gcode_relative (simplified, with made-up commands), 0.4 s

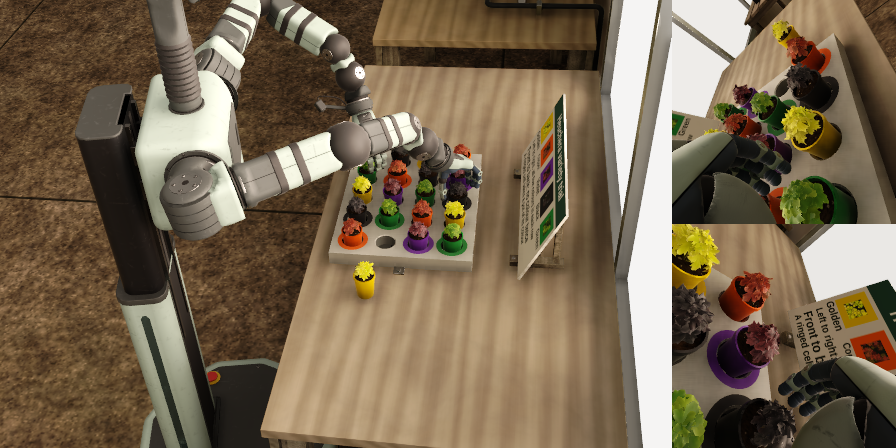R 589 147 78, 5 -3 -100, 83 55 2, 66, tips 12 0 104, 18 78 105, 3 78 105, -11 79 102. L 393 269 85, 0 0 -100, -35 94 0, 59, tips 13 -4 105, 18 -75 106, 3 -75 105, -11 -75 102. Base. Camera 356 -1461 1370, -2 76 -65, 100 -4 -8

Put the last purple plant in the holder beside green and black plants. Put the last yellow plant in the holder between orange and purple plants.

T1 G91 G1 X-18.5 Y-48.3 Z33.1 A0.2 B0.5 C4.5 S65.9
T2 G91 G1 X22.4 Y27.9 Z22.7 A-0.2 B0.0 C14.6 S59.3
